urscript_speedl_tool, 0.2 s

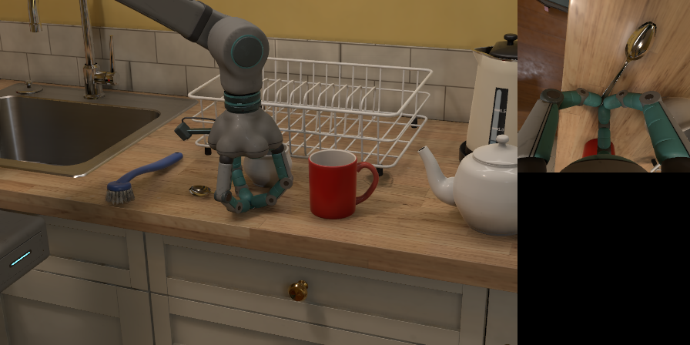R -35 596 1308, 2 100 3, 59 -3 81, 5, tips 0 -15 161, 7 6 160, -10 7 160. Camera 1505, -1 38 93, 100 3 0

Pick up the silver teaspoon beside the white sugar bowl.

speedl(in_tool([0.000, 0.001, -0.042, 0.00, 0.00, 0.00]), a=5)
rq_move(255)
set_thumb([0.000, 0.000, 0.000])
set_index([0.000, 0.000, 0.000])
set_middle([0.000, 0.000, 0.000])
